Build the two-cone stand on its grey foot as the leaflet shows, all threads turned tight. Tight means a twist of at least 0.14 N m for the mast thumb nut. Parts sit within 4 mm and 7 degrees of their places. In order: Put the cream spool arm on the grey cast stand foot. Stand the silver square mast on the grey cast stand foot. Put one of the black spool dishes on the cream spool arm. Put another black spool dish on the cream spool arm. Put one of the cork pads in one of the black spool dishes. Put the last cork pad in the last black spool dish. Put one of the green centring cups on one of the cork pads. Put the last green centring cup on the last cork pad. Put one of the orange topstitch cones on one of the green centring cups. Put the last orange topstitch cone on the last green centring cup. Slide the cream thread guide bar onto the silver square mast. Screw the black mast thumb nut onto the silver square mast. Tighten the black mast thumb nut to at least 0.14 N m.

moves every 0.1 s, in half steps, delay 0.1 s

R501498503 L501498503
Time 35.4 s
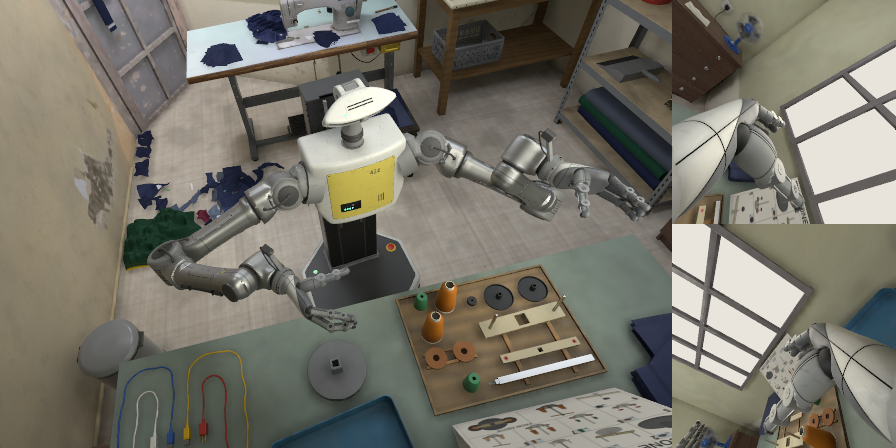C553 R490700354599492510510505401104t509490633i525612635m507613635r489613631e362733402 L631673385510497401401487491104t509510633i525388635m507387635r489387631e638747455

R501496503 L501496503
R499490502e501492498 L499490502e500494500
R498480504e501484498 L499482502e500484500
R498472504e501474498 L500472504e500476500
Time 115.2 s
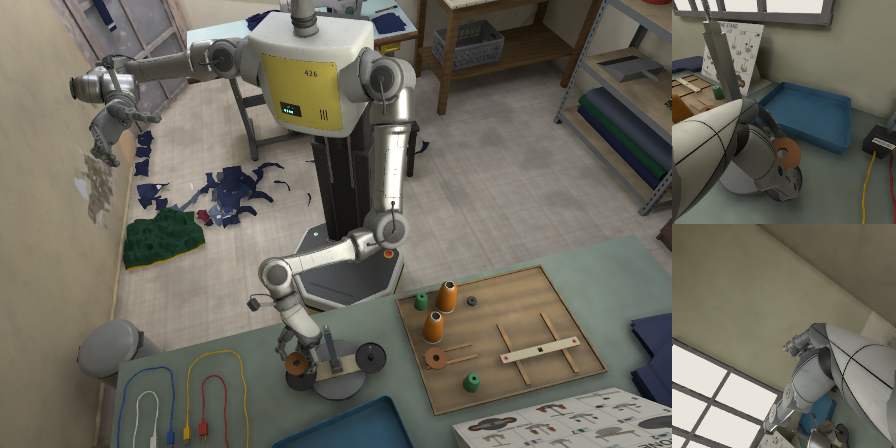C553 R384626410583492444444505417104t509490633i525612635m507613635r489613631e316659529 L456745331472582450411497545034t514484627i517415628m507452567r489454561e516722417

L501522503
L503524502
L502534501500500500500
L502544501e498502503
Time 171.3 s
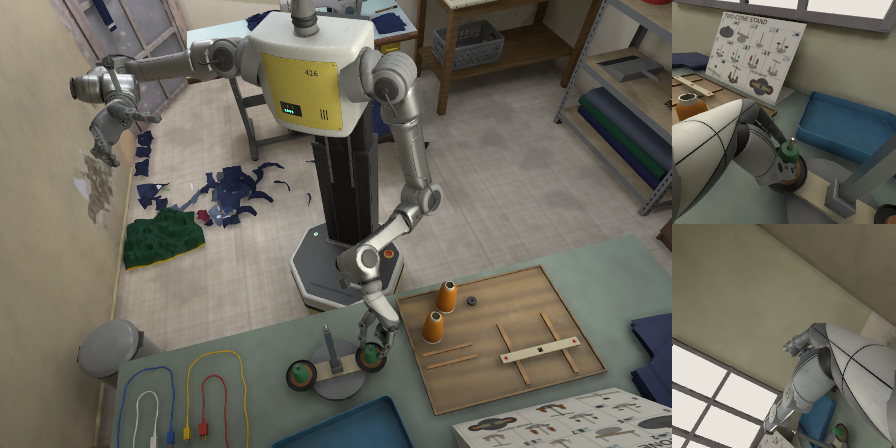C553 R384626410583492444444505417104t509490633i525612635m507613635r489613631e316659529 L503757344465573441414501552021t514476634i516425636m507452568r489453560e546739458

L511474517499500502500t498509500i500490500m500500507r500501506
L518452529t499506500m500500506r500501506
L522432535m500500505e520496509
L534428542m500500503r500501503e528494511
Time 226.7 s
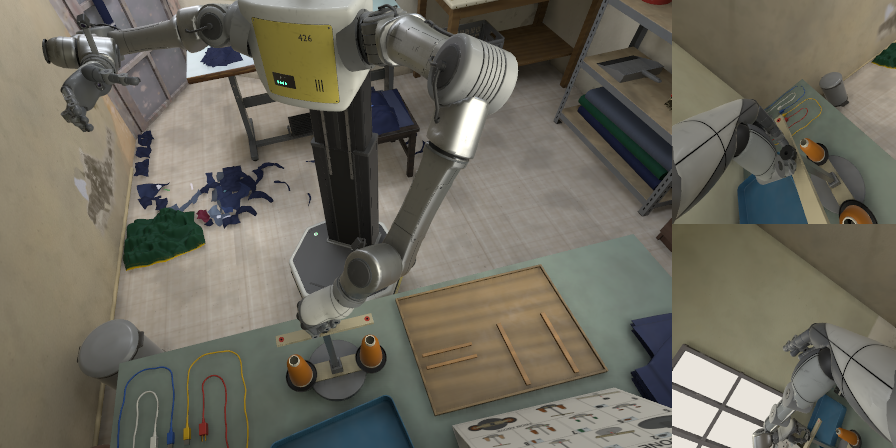C553 R384602410583492444444506417104t509490633i525612635m507613635r489613631e316635529 L477700336500600499599500516011t515469634i517432635m507451568r488454560e546591388

L504498505502586501500e466564474
L503500504502604501500e459592470
L503500502501612498500e447612468
L502500501501614498500e426614473
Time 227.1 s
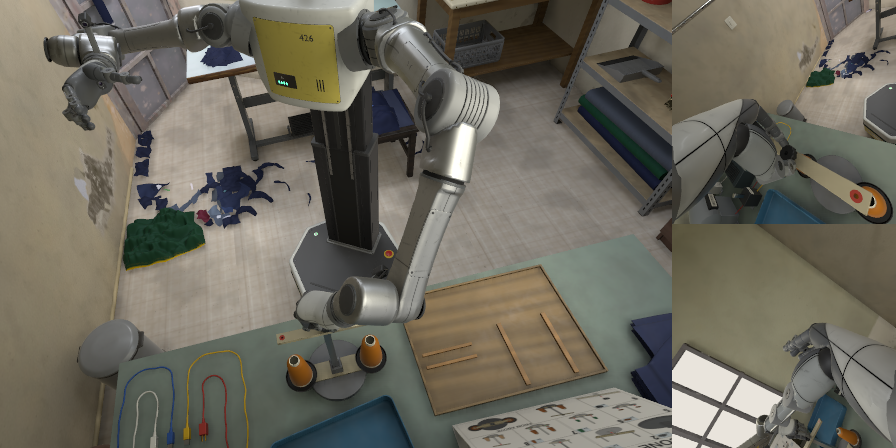C553 R385602410583493444444505417104t509490633i525612635m507613635r489613631e316635529 L478700337499600499592500462011t515469634i517432635m507451568r488454560e540602384

L503500502502614497500e406602480
L504500505502614497500
L503500504502612497500
L502500505501614498500
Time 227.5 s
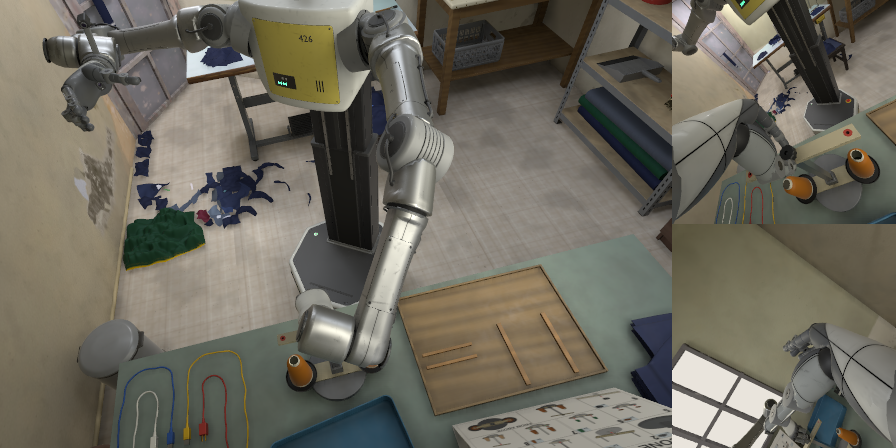C553 R384602410583492444444505417104t509490633i525612635m507613635r489613631e316635529 L479700337499600499527500404011t515469634i517432635m507451568r488454560e525619380

L500500504501614498500
L503500504499614497500
L503500502499614497500t504484496
L503500502499614497500e456444510
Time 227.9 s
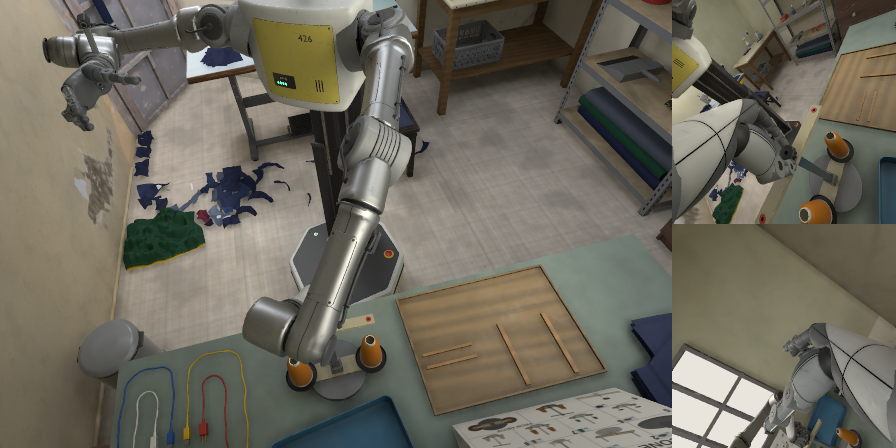C553 R384602410583492444444505417104t509490633i525612635m507613635r489613631e316635529 L478700337499600500449500414011t515469634i517432635m507451568r488454560e508620381

L505500503499614497500e476436510
L505500503501616498500e509450505
L503498499500616500500e527458501
L502498497500614500500
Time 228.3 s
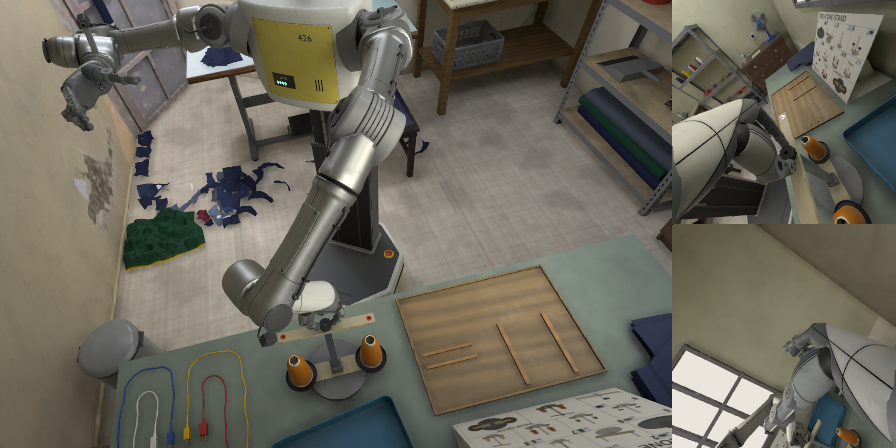C553 R384602410583492444444505417104t509490633i525612635m507613635r489613631e316635529 L479700337500600501402500478011t515469634i517432635m507451568r488454560e506607382

L503500499500614500500t504485496e538452505
L502498501500614500500t504485496e552456506
L499498502499614502500t504484496
L499500502499604502500t504484496
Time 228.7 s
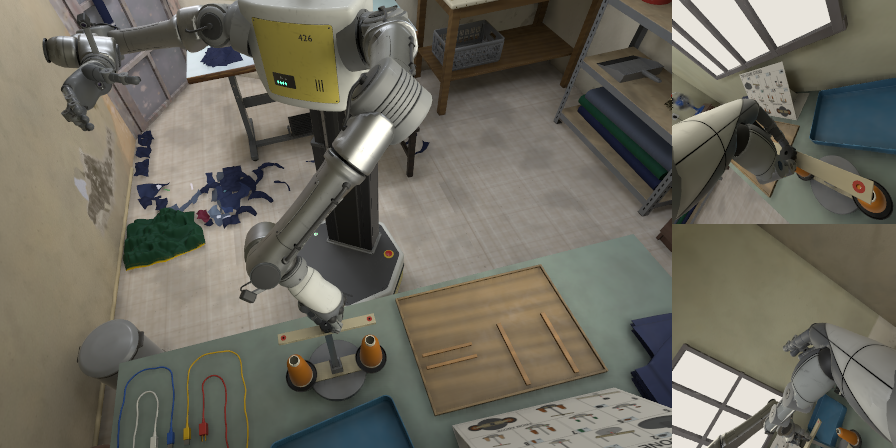C553 R384602410583492444444505417104t509490633i525612635m507613635r489613631e316635529 L479700337501600501417500556011t515469634i517432635m507451568r488454560e515596383

L501498503499566502500t504484496
Lt504485496
Lt505485496
Lt505484496
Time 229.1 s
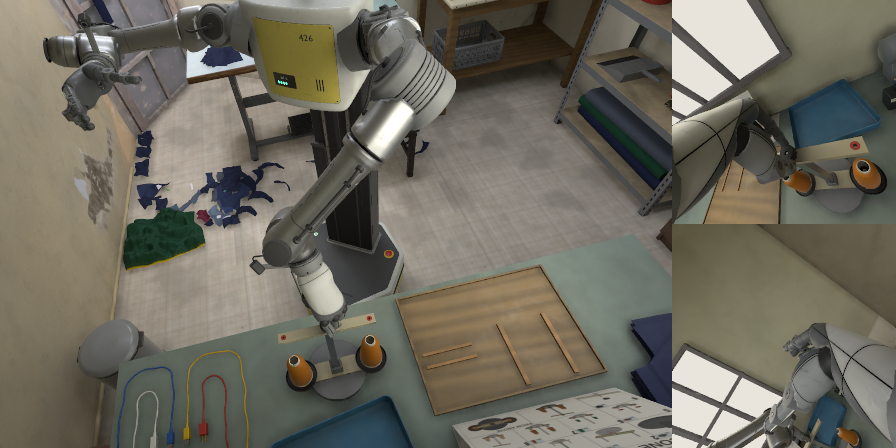C553 R384602410583492444444505417104t509490633i525612635m507613635r489613631e316635529 L479700337501600500444500583011t515469634i517432635m507451568r488454560e523591385

Lt505484496
Lt505484496
Lt505484496
Lt505484496e488498500
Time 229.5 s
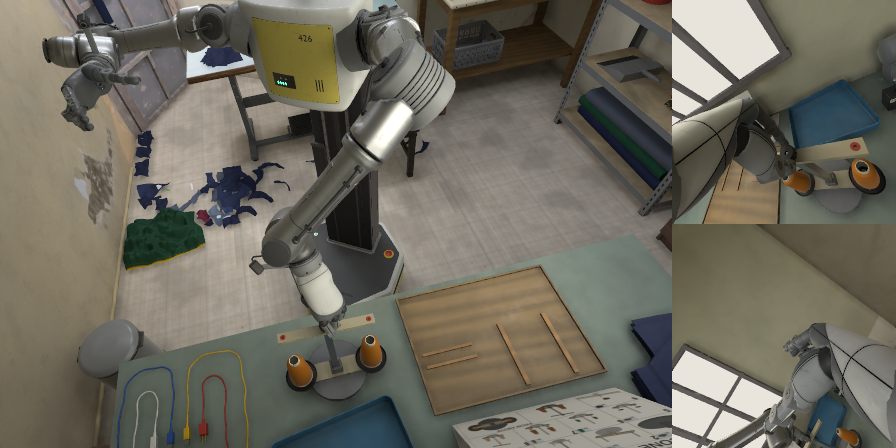C553 R384602410583492444444505417104t509490633i525612635m507613635r489613631e316635529 L479700337500600500444500583011t515469634i517431635m507451568r488454560e523591385

L502500501t505484496e477490503
Lt505484496e469484506
Lt502492498i500508498
L501502503500498500500t500501500i500501500e479500500
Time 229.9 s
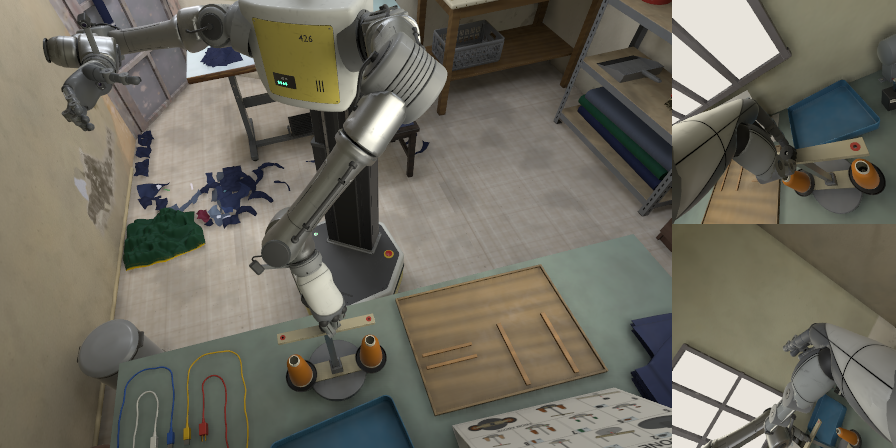C553 R384602410583492444444505417104t509490633i525612635m507613635r489613631e316635529 L479700337500600500444500583011t515469634i517431635m507451568r488454560e520588386

L502502501500494500500i500499500
L502502501500492500500
L503502502500486500500t500501500i500499500
L503500502500480500500i500499500
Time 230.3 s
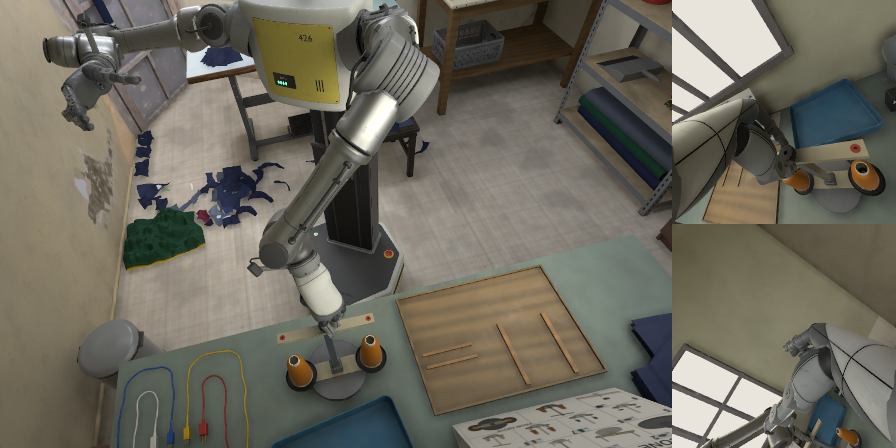C553 R384602410583492444444505417104t509490633i525612635m507613635r489613631e316635529 L478700337500600500441500580014t515471634i517430635m507451568r488454560e517587386

L502500501500456500500t499505500i500495500m500500501r500500501
L503498502500420500500t499505500i500493500m500501505r500502505
L503498502500394500500i500495500m500502508r501503507
L502500501500384500500t500501500m499502508r501503507
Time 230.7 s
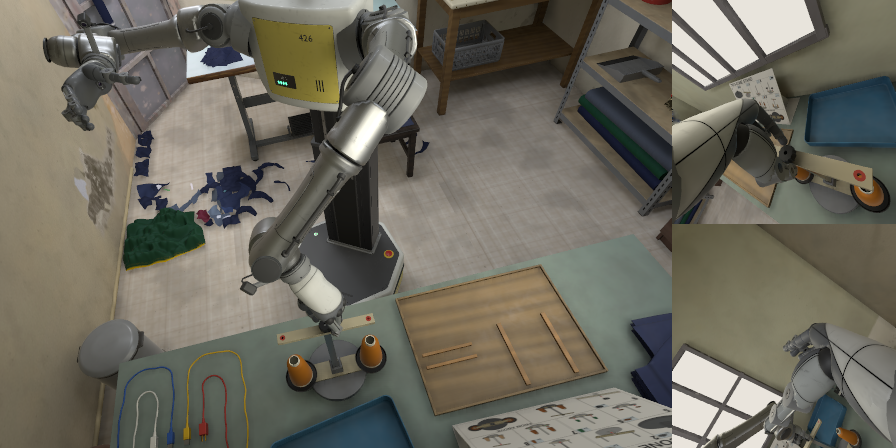C553 R384602410583492444444505417104t509490633i525612635m507613635r489613631e316635529 L478700337500600500413500549021t514476634i517424635m507452571r488455563e513592385

L502502501500384500500m499500506r501501506
L503500502500384500500m500499504r500500504
L506498501500384500500m500500502
L505500503500384500500i499500500m500500502
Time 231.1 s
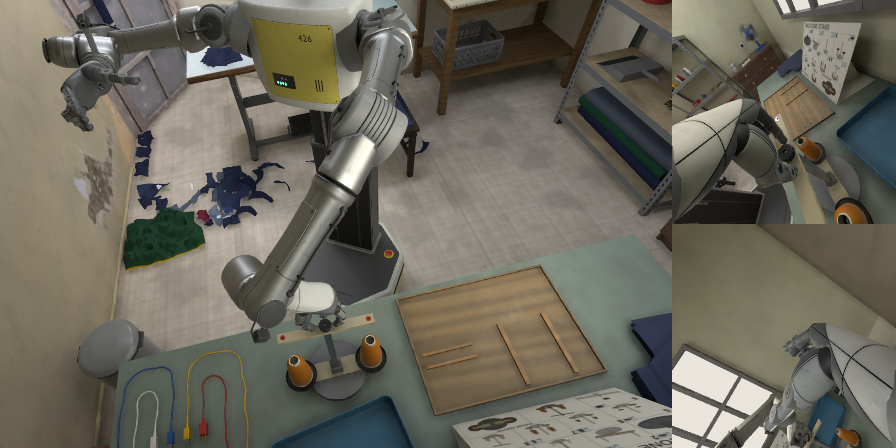C553 R384602410583492444444505417104t509490633i525612635m507613635r489613631e316635529 L478700337501600500405500468022t514476634i517423635m507453579r489457570e506606382

L505500503499384502500r500500501
L505500503499384502500
L508500502499384502500
L507500504499386502500e551540494
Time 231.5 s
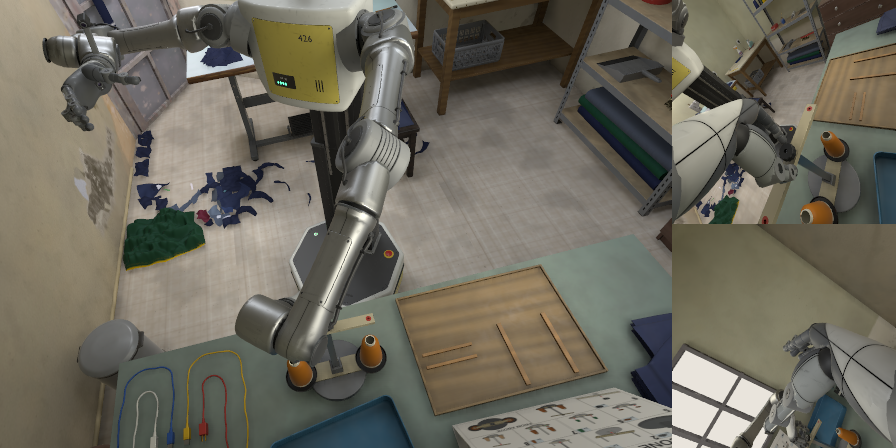C553 R384602410583492444444505417104t509490633i525612635m507613635r489613631e316635529 L478700337501600500459500409022t514476634i516422635m507453580r489457571e508622381

L507500504499384502500e577512497
L507498504499384502500e598494497
L507498504501382503500e614482504
L505498503500382504500
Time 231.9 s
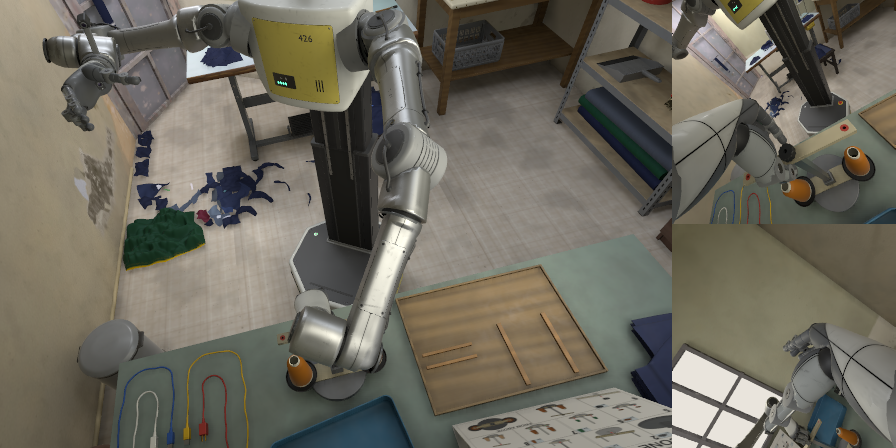C553 R384602410583492444444505417104t509490633i525612635m507613635r489613631e316635529 L478701337502600499539499408022t514476634i516422635m507453580r489457571e523624380

L503496502498384503500
L503496504498384503500
L503496504498382503500
L501496503496382503500
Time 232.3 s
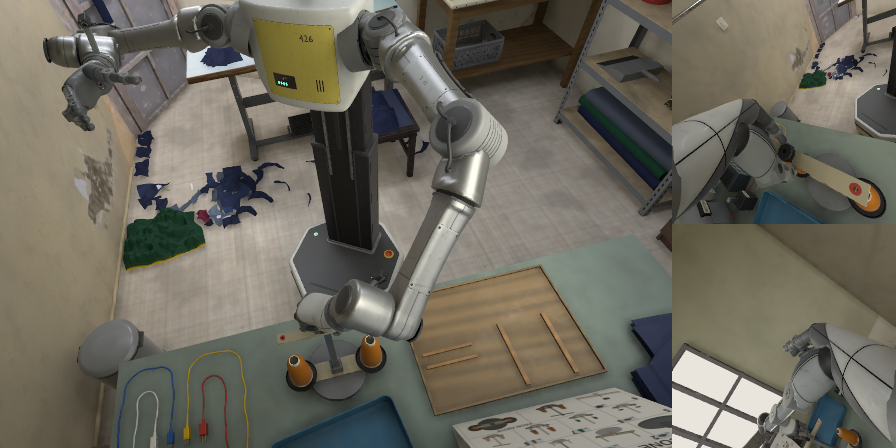C553 R384602410583492444444505417104t509490633i525612635m507613635r489613631e316635529 L479701337502600501594498467022t514476634i516422635m507453580r489457571e548617384

L501494503496384503500
L498496503496384503500
L498496503496404503500
L498494503496442503500
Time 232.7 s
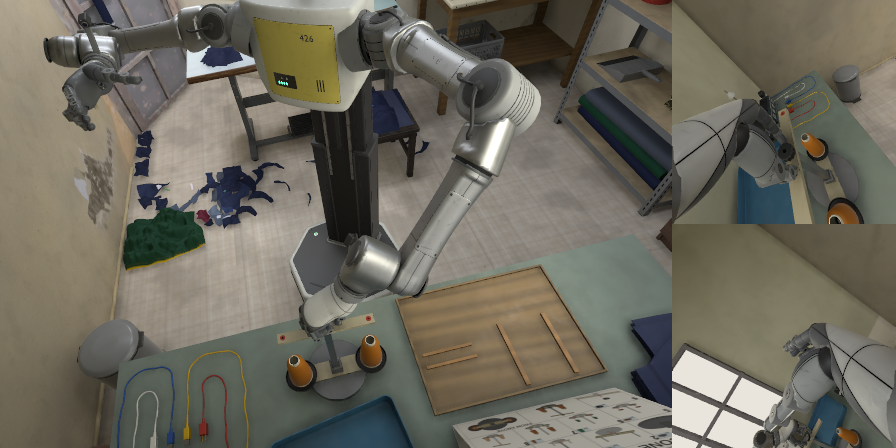C553 R385602410583492444444505417104t509490633i525612635m507613635r489613631e316635529 L478701337501600502588498547022t514476634i516422635m507453580r489457571e558603389

L501494503497470501500
L503498502497482501500
L506498501498484499500
L503498504498484499500
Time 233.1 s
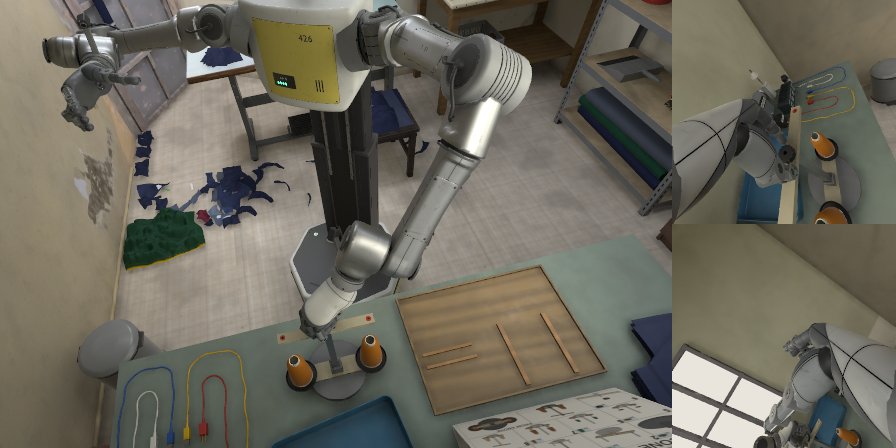C553 R384602410583492444444505417104t509490633i525612635m507613635r489613631e316635529 L478701337500600500575500566022t514476634i516422635m507453580r489457571e552593390

L497494501497482501500
L487490499497482505500e495502497
L496494500499482502500e521518500
L516506504500482496500e521520500
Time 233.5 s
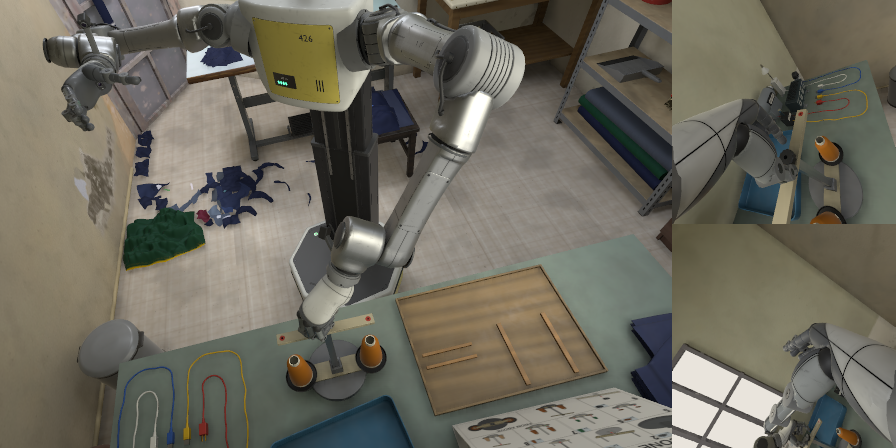C553 R384602410583492444444505417104t509490633i525612635m507613635r489613631e316635529 L476699337498600500566501575022t514476634i516422635m507453580r489457572e548589390

L517506507500482496500e510514499
L507502504499484497500e499508497
L501500503498484499500e493504496
L497498501497464501500e492512493
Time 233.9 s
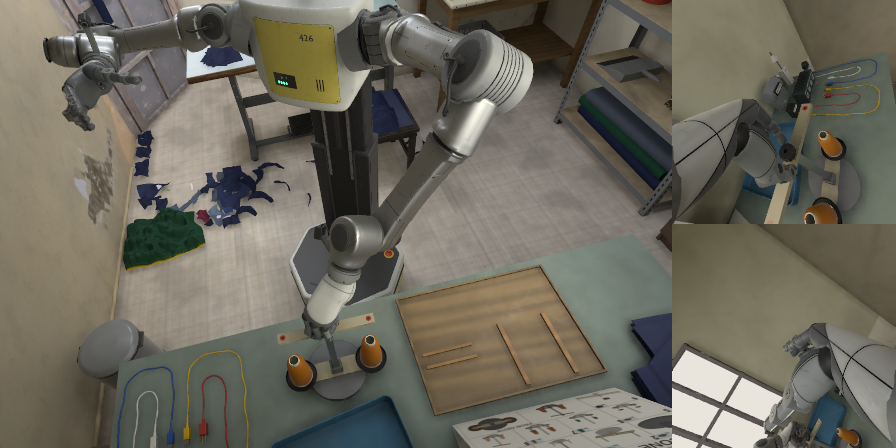C553 R384602410583493444444505417104t509490633i525612635m507613635r489613631e316635529 L479701337501600500557499582022t514476634i516422635m507453580r489457572e551591390

L498496499499428502500e489532487
L502498501500398500500e478552478
L503500504501386498500
L502500505499384497500
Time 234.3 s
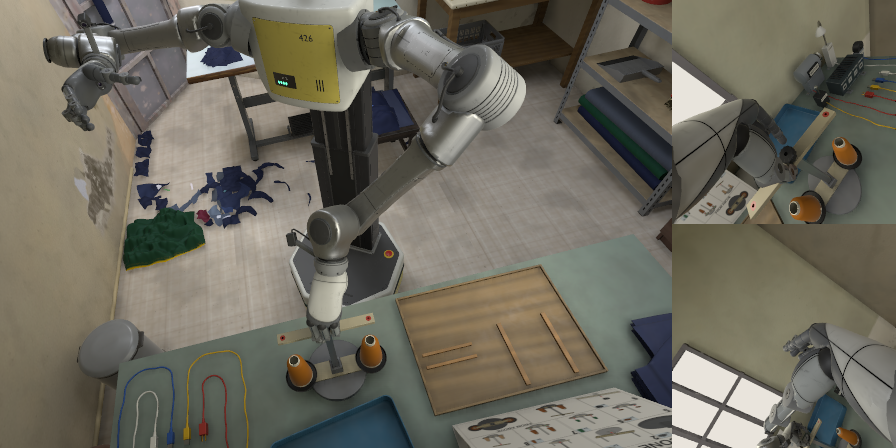C553 R384602410583492444444505417104t509490633i525612635m507613635r489613631e316635529 L478700337499600501505499600022t514476634i516422635m507453580r489457572e550596388

L498498503499384497500
L499498502500384496500e391514478
L501500503500382496500
L501498503499404497500
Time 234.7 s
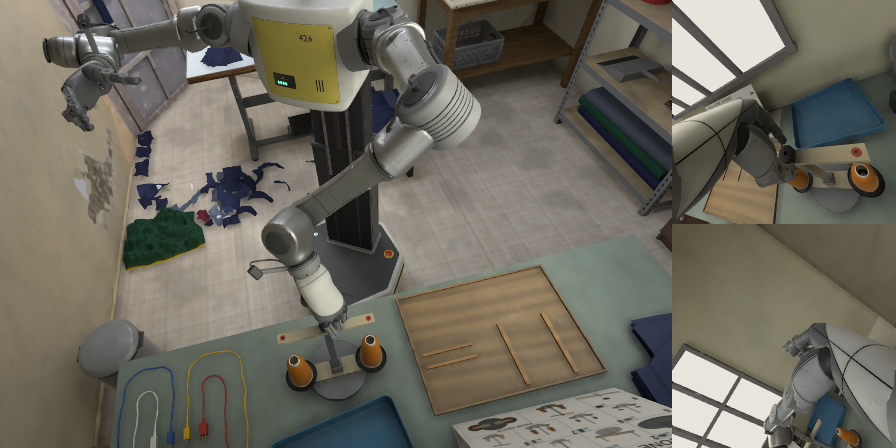C553 R384602410583492444444505417104t509490633i525612635m507613635r489613631e316635529 L479701337499600501430499571022t514476634i516422635m507453580r489457572e534600383

L502498505499448497500
L503498502
hold
hold
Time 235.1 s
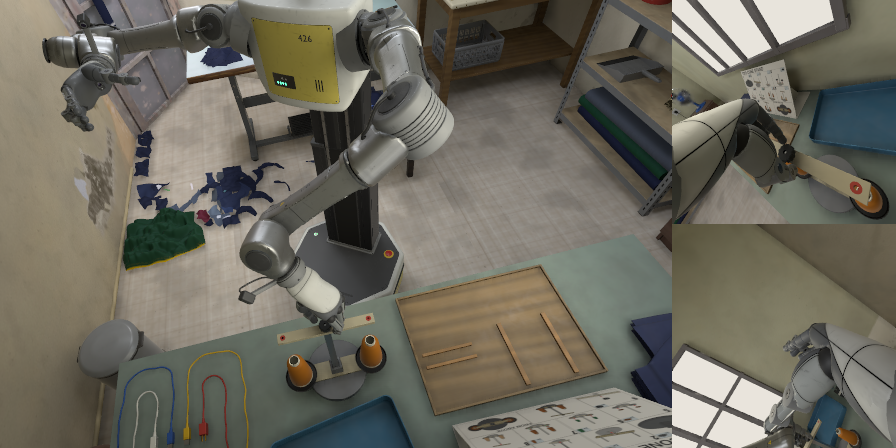C553 R384602410583492444444505417104t509490633i525612635m507613635r489613631e316635529 L478701337500600500410500544022t514476634i516422635m507453580r489457572e524603382

L502498501500504500500t500497500i500503500
L502498501500508500500t501493500i500507500
L502500501500516500500t501490500i500510500
L503500502500530500500t502489500i501511500e512492502
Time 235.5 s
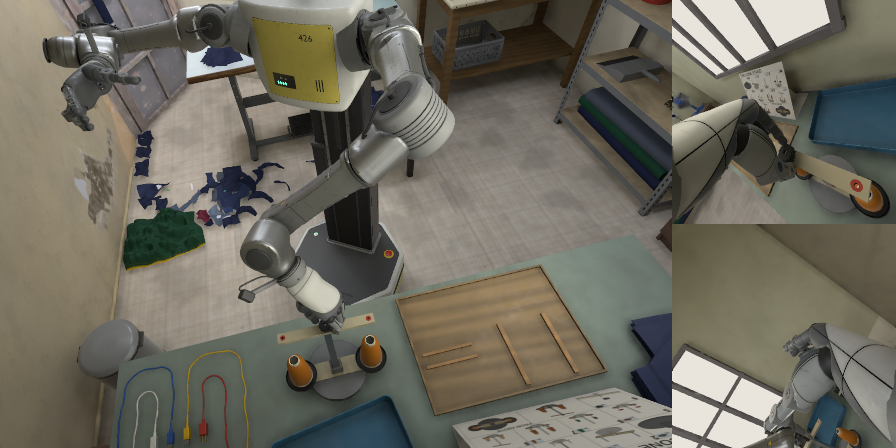C553 R384602410583492444444505417104t509490633i525612635m507613635r489613631e316635529 L478700337500600500412500548015t515472634i516427636m507453580r489457572e524603382

L503498502500564500500t500499499i500503499
L503498502500596500500t500495498i501508497m500500498r500500498
L505500503501612503500t501489496i502513495m500500496r500500497e588488515
L505498503501616503500t501486496i502513496r500500497
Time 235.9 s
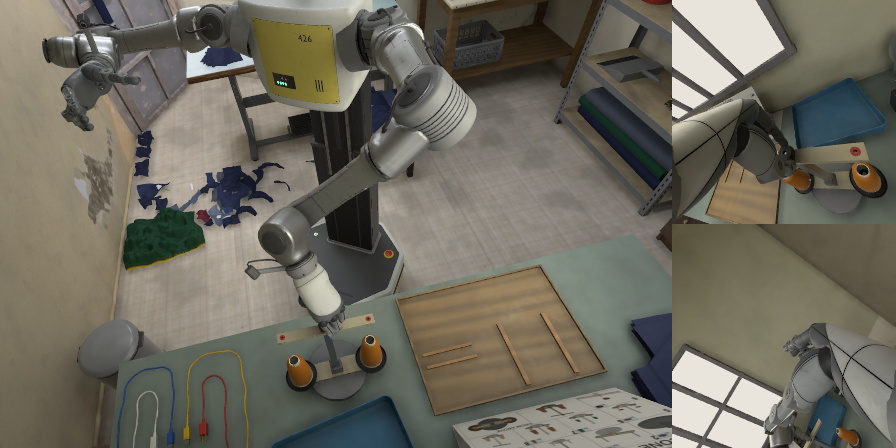C553 R384602410583492444444505417104t509490633i525612635m507613635r489613631e316635529 L478701337502600500447501585012t515470634i516430635m507453579r489457570e532601383

L503498504501616503500t501485496m500500497r500500497e598496525
L503498504501618503500t501486496m500500497r500500497
L503498504501618503500t501486496m500500497r500500497
L505498503501618503500t501486496m500500497r500500497
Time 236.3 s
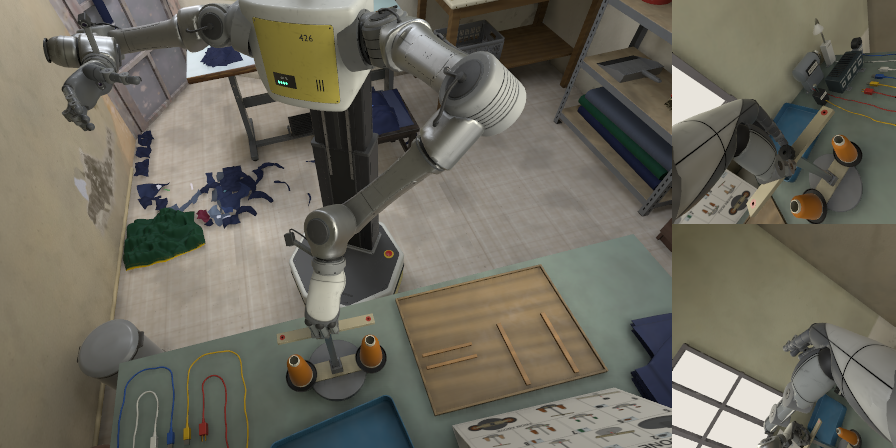C553 R384602410583492444444505417104t509490633i525612635m507613635r489613631e316635529 L478701337502600500527499596011t515469634i516431635m507453575r489457566e551599387

L503498502503616504500t501486496m500500497r500499497
L503498499502616505500t501487497i502513497m500500497r500499497
L501496498500616504500t501487497m500500497r500499497e418460482
L501494498501616503500t501487496m500500497r500499498e415492476
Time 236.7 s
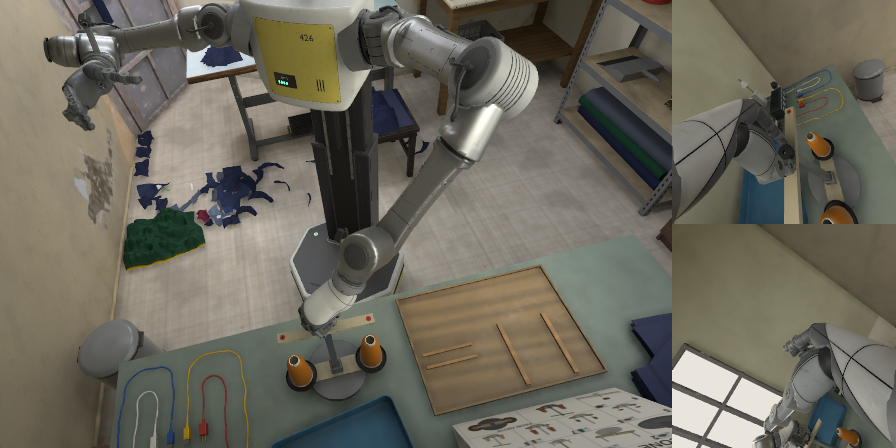C553 R385602410583492444444505417104t509490633i525612635m507613635r489613631e316635529 L478701337501600499589500545011t515469634i516430635m507453571r489456563e554594390

L502496501502616501500t501486496i502513496m500499497e431540468
L505498503503618499500t501486496r500498499e447574468
L508498502504618497500t501487497m500499499e447600468
L506498501502616497500t501487496e436612471
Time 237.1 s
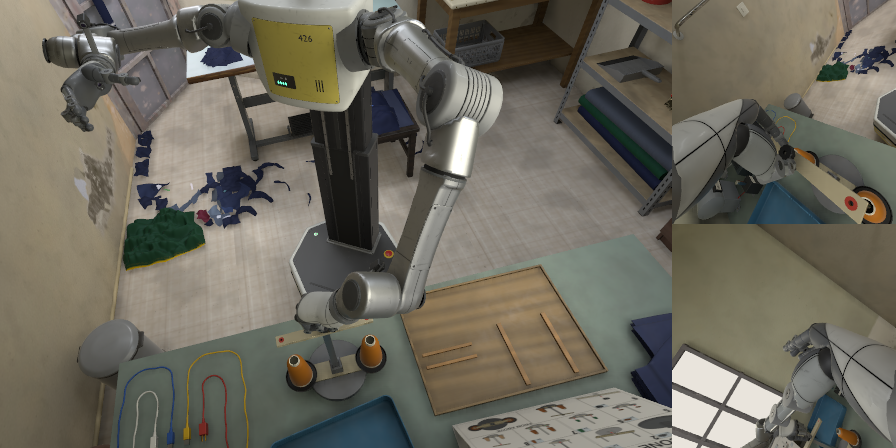C553 R384602410583492444444505417104t509490633i525612635m507613635r489613631e316635529 L478701337500600498593500463011t515469634i516431635m507452568r489454561e542599385

L503498502502616497500t501486496e421618477
L503498502504614497500t501486496
L503498502504614497500t501486496
L499498502502616497500t501487496
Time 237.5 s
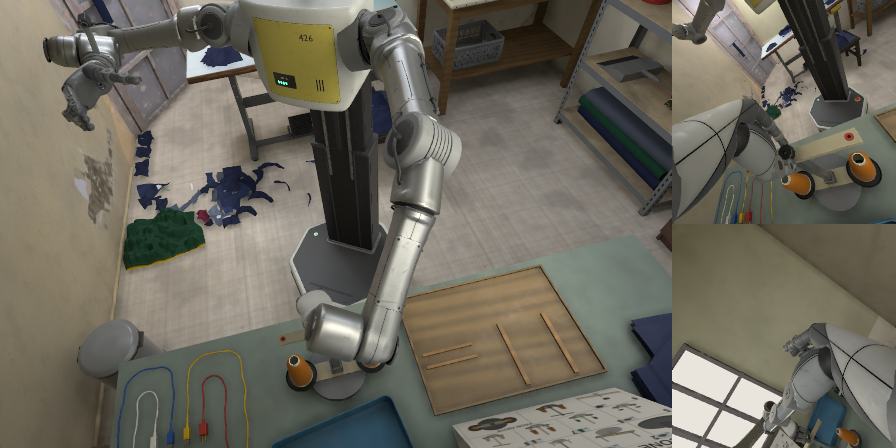C553 R384602410583493444444505417104t509490633i525612635m507613635r489613631e316635529 L479701337499600499536500407011t515469634i516430635m507452568r489453560e528618380

L498496503499618497500t501487496
L500496504499616497500t500487496
L503496504499616497500t500487496
L501496503499616497500t500486496e455458507
